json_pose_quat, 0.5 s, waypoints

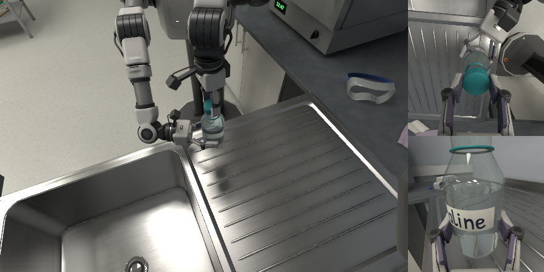R 639 139 89, -3 100 0, 100 3 0, 70. L 639 129 222, 0 0 -100, -86 -51 0, 44. Camera 1077 194 685, -58 -13 -81, -13 99 -6
{"right": {"position": [0.639, 0.139, 0.089], "rotation": [0.509, -0.491, -0.507, -0.493], "gripper": 0.070}, "left": {"position": [0.639, 0.129, 0.222], "rotation": [0.000, -0.867, 0.497, 0.001], "gripper": 0.044}}

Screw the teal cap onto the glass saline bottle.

{"right": {"position": [0.639, 0.139, 0.091], "gripper": 0.060}, "left": {"position": [0.639, 0.129, 0.211], "gripper": 0.034}}
